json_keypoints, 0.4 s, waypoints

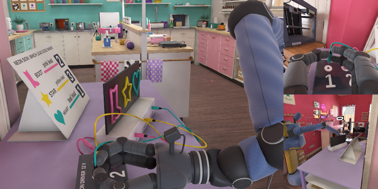R 1139 -31 112, 81 -59 0, -59 -80 8, 1, tips 0 -14 159, 15 9 160, -15 11 161. Base. Camera 1327 369 391, -57 -77 -30, -80 60 -1
{"arm": {"points": [1042.0, 40.2, 112.3, 1145.1, -22.0, 110.9, 1132.6, -39.1, 112.7], "thumb": [0.0, -13.7, 158.7], "index": [15.2, 8.9, 160.4], "middle": [-15.2, 11.1, 160.7]}, "base": [0.0, 0.0, 0.000]}

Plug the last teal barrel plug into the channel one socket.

{"arm": {"points": [1041.9, 38.3, 108.9, 1145.0, -23.9, 108.0, 1133.3, -40.0, 109.7], "thumb": [0.0, -1.7, 151.7], "index": [15.2, -1.1, 154.4], "middle": [-15.2, 0.2, 154.7]}, "base": [0.0, 0.1, 0.000]}
